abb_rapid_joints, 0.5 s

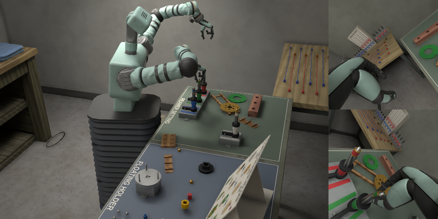R joints 109 38 -78 120 101 -106 134, 412 29 1059, 0 0 -100, 99 12 0, 5, tips 14 26 105, 13 49 106, 6 37 53. L joints 120 101 -84 114 122 -91 68, 457 334 1207, 0 0 -100, -100 0 0, 19, tips 13 -17 105, 13 -62 105, 5 -36 62. Torso joints 246. Base. Camera 402 -1897 1952, -9 87 -49, 100 8 -3
T_ROB_R: MoveAbsJ [109.0,38.0,-77.5,119.9,101.0,-106.1,133.8], vmax, fine, tool0;
T_ROB_R: g_MoveTo 4.9;
T_ROB_R: Set_thumb [13.7,25.5,104.9];
T_ROB_R: Set_index [13.4,48.7,106.0];
T_ROB_R: Set_middle [5.8,37.4,52.9];
T_ROB_L: MoveAbsJ [119.8,100.8,-83.7,114.0,122.3,-90.9,68.0], vmax, fine, tool0;
T_ROB_L: g_MoveTo 19.3;
T_ROB_L: Set_thumb [12.6,-17.1,104.7];
T_ROB_L: Set_index [13.0,-61.8,105.4];
T_ROB_L: Set_middle [4.8,-36.1,61.8];
Set_torso [245.7];
Set_base [0.0,0.0,0.0];

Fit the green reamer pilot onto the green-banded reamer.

T_ROB_R: MoveAbsJ [108.9,38.0,-77.6,120.0,101.0,-106.1,133.9], vmax, fine, tool0;
T_ROB_R: g_MoveTo 12.9;
T_ROB_R: Set_thumb [14.5,18.5,104.5];
T_ROB_R: Set_index [13.2,56.7,105.8];
T_ROB_R: Set_middle [5.8,37.4,54.4];
T_ROB_L: g_MoveTo 19.0;
T_ROB_L: Set_thumb [12.8,-17.4,104.7];
T_ROB_L: Set_index [12.8,-61.8,105.4];
T_ROB_L: Set_middle [4.7,-36.2,61.9];
